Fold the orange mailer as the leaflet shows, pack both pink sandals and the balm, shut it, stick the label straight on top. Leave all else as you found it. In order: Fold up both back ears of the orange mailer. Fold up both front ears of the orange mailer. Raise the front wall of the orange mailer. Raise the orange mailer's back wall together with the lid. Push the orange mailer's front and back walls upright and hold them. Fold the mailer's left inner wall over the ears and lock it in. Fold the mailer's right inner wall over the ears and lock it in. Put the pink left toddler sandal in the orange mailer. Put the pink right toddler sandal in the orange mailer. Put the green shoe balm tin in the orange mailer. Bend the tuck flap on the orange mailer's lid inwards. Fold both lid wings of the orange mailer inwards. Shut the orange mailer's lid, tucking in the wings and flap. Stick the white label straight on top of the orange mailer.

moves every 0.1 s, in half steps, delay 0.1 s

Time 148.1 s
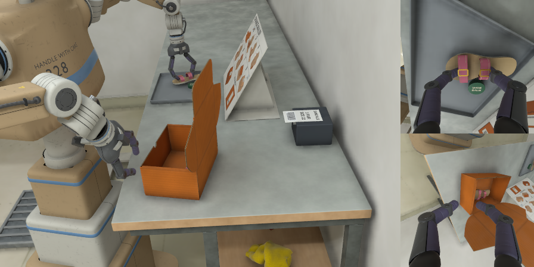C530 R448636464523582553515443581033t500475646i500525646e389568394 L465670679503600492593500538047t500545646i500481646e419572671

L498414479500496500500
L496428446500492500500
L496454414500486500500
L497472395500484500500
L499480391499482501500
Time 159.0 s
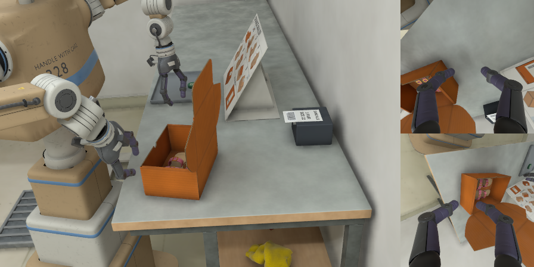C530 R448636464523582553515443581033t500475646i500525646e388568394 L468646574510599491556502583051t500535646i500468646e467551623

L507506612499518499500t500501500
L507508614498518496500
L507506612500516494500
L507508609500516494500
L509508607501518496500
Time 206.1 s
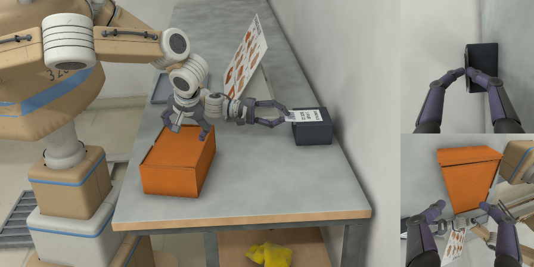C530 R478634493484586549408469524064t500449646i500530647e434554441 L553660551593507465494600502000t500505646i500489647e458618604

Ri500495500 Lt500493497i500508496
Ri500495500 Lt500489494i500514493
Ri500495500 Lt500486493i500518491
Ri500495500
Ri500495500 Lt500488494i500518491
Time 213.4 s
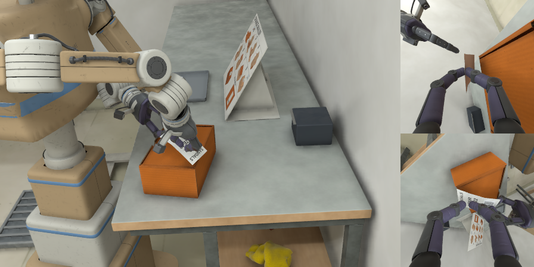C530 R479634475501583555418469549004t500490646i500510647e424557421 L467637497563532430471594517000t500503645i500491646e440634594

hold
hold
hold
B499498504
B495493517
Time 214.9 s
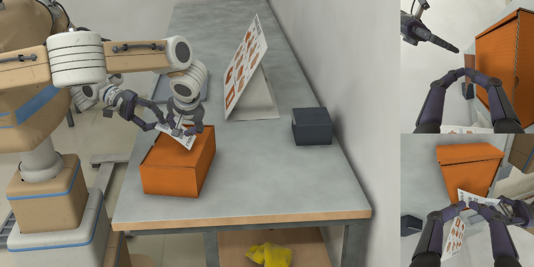C530 R478634493485583553408469523004t500490646i500510647e441557426 L460637511581532451467594508000t500503645i500491646e406634596

L496496502
hold
hold
hold
hold
R499504510 L496506502
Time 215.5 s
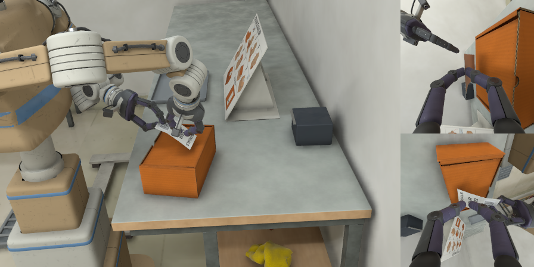C530 R478634493485583553408469523004t500490646i500510647e441557425 L460637511581532451467594508000t500503645i500491646e406634596

R502514521 L496516502
R504524531500502500500 L497528503
R505528538 L499534504500502500500
R504532540 L496530504
R502534538 L494522503
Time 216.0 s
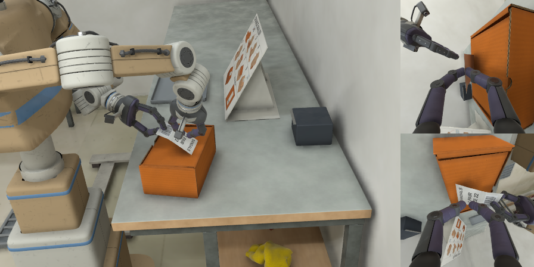C530 R479639498485583553408468524004t500490646i500510647e443561430 L461642511581532451467594508000t500503645i500491646e405634598

R497540530500502500500 L496512502
R491544521
R490534510
R494518503
R497512500
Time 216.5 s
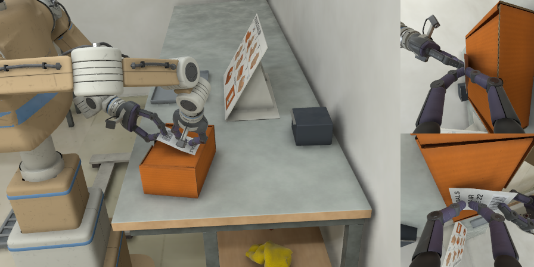C530 R479650505485583553408468524004t500490646i500510647e445568436 L460646511580532450467594508000t500503645i500491646e404635600

R497510500
R497508500t500498501
Rt500497502
Rt500495503
Rt500494503
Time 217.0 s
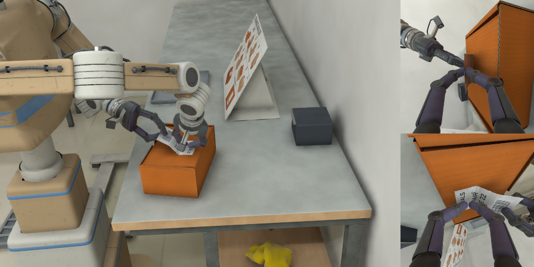C530 R479652505485583554408468524000t500493644i500510647e446570436 L460646511580533450467594508000t500503645i500491646e404634600

Rt500493504 Lt500491496i500514494
R494504500t500492504 L494496500t500497498i500505498
Rt500491504 L493496502t500501500i500499500
R494506500t500490504 L493496502t500503500i500497500
Rt500490504 L493496502t500505500i500495500
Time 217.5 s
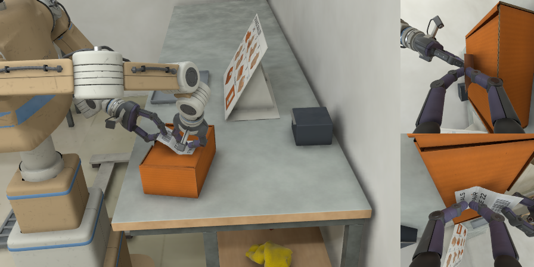C530 R479652505485583554408468524000t500493645i500510647e446570436 L460646511580532450467594508000t500504646i500491646e404635600

Rt500489504 Lt500512500i500491500
Rt500488505 Lt500513499i500496500
Lt500511499
Rt500487505 L497498500t500507499
Rt500487505 Lt500504500
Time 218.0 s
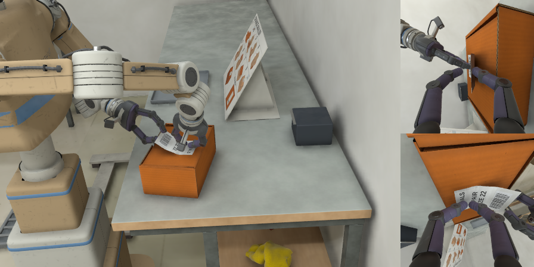C530 R479651505485583554408468524001t500493645i500510647e446570436 L459646511580532450467594508018t500519645i500484646e404635600

Rt500486505 L494498500t500501501
R497506500t500485505 L492498503t500499501
Lt500498501
Rt500484505 L494498500t500496500
Lt500496500
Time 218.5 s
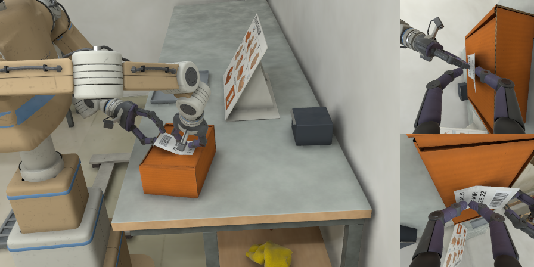C530 R479651505485583554408468524001t500492645i500510647e446570436 L459646511580532450467594508021t500522646i500484646e403635600

Rt500483505 Lt500495499
R497506500t500483505
Rt500482505 L493496502t500496499
R497504500 L489496503
Lt500496499
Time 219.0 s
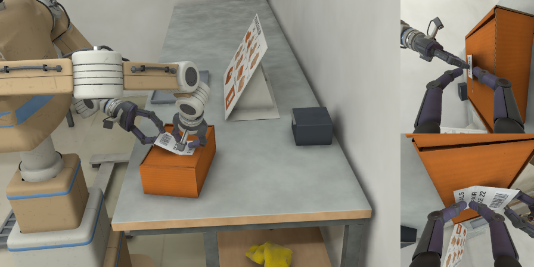C530 R478651505485583554408468524002t500491645i500510647e446569436 L458646511581532450467594508018t500518647i500484646e403635600

hold
Lt500495498
Lt500495498
Rt500484505
hold
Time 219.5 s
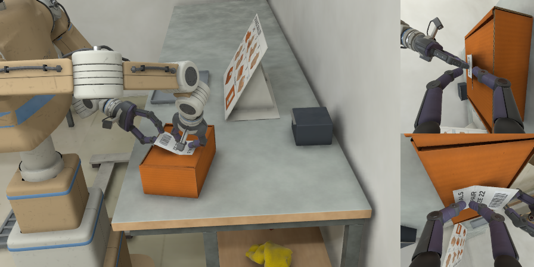C530 R478651505485583554408468524004t500490645i500510647e446569436 L458646512581532450467594508016t500517647i500484646e402636600

L493496502t500496498
R500504500
Rt500485505
hold
hold
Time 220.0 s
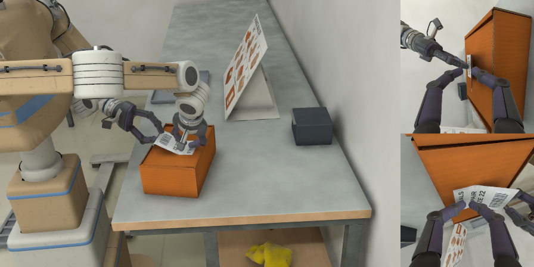C530 R478651505485583554408468524004t500490645i500510647e446569436 L458646512581532450467594508015t500516646i500484646e402636600

Rt500486505 L496496502t500501500
Lt500503501
Rt500487504
L499498501t500502501
Rt500487504
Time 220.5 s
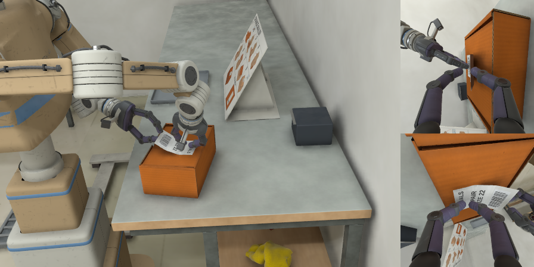C530 R478651505485583554408468524004t500489646i500510647e446569437 L457646512580532450467594508015t500515645i500484646e402636600

Rt500488504
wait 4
Rt500488504
Rt500489504
hold
hold
L492498503
L482498505e497502500
R497498500t500489504 L475498506
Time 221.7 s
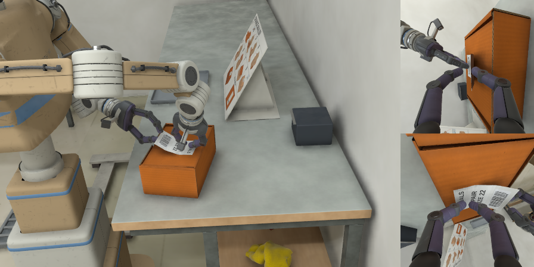C530 R479651505485583554408468524003t500490646i500510647e446569437 L457646512580532450467594508015t500516646i500484646e401636600

R494492500 L475496512
R480484503 L480492539
R462482508t500493502 L491486571
R454492511t500501500 L504480586500500500500e511466590
R456506511t500507498 L516476587
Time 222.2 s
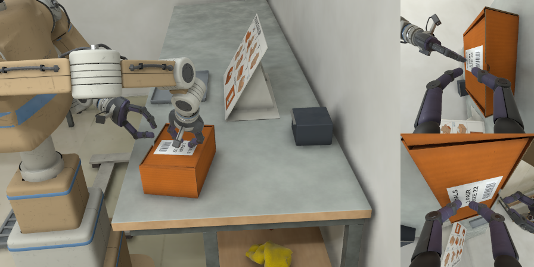C530 R475649506485583553408468524013t500480649i500510647e445568434 L452645520580533450467594508015t500516646i500484646e398636607

R472518506t500509497 L529476583
R486520503 L533476581
R494512500 L535476580
L532476577
R493496499 L527480564e505412571
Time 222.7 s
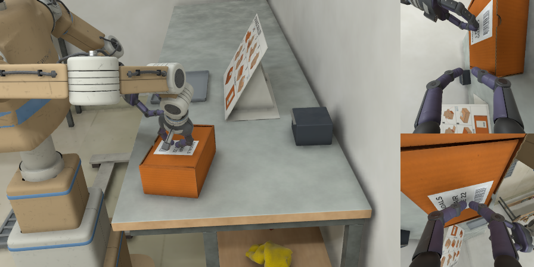C530 R469652508486583554408469524002t500492645i500510647e444570431 L460639543580533450467594508015t500516646i500484646e403618634

R487488499 L520484546
R475480504t500498501 L509490525
R461480507
R455494507
R459510508e500504497
